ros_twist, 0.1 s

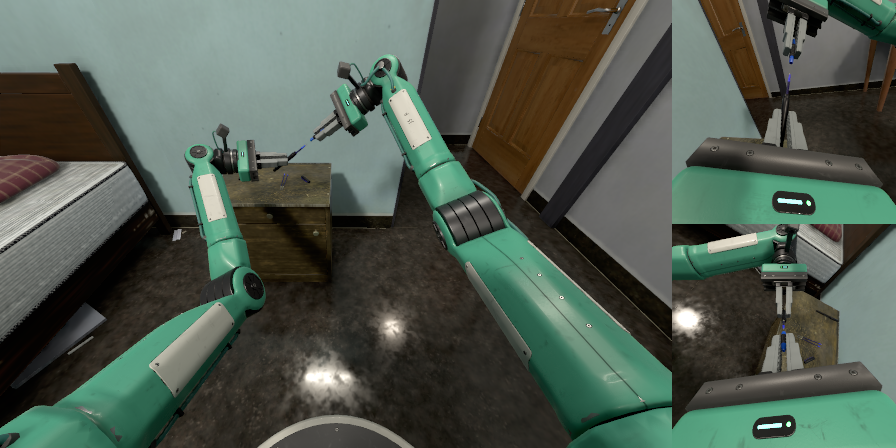R 787 51 755, 6 78 -62, 80 34 50, 8. L 790 160 679, 28 -95 -9, -89 -23 -39, 10. Camera 140 1 986, 76 1 -64, 1 -100 0

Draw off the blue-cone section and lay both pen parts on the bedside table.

right_twist: {linear: {x: 0.038, y: 0.042, z: -0.062}, angular: {x: 0.09, y: 0.08, z: -0.26}}
right_gripper: {position: 0.006}
left_twist: {linear: {x: 0.061, y: 0.042, z: -0.040}, angular: {x: 0.00, y: 0.09, z: 0.40}}
left_gripper: {position: 0.006}
